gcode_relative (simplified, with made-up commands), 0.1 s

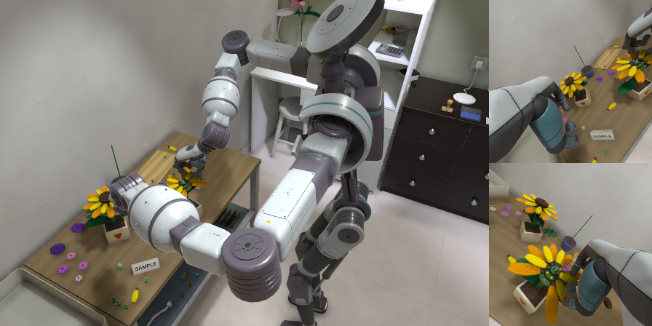R 557 83 208, 3 -5 -100, 100 -4 3, 6, tips 24 38 134, 26 75 136, 9 54 88. L 602 439 303, 0 0 -100, -87 49 0, 14, tips 24 -34 133, 26 -82 135, 9 -54 93. Base. Camera -27 1146 1271, 24 -73 -64, -95 -31 0

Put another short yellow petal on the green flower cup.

T1 G91 G1 X1.9 Y-2.6 Z0.9 A0.0 B0.0 C0.0 S4.5
